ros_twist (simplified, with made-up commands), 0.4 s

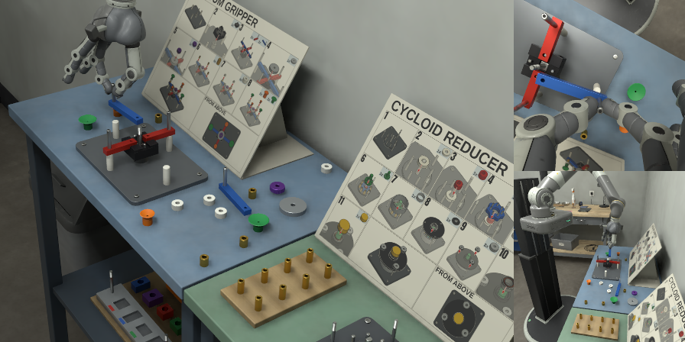R 396 253 135, -13 -9 -99, -69 72 3, 1, tips 0 -13 175, 30 97 176, 0 12 178, -30 107 171. Camera 224 -1316 962, 25 80 -55, 96 -27 5

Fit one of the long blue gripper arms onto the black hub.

twist: {linear: {x: 0.002, y: 0.000, z: -0.012}, angular: {x: 0.02, y: 0.03, z: -0.07}}
gripper: {position: 0.000}
thumb: {thumb_x: 0.000, thumb_y: 0.000, thumb_z: 0.000}
index: {index_x: 0.000, index_y: 0.000, index_z: 0.000}
middle: {middle_x: 0.000, middle_y: 0.000, middle_z: 0.000}
ring: {ring_x: 0.000, ring_y: 0.000, ring_z: 0.000}
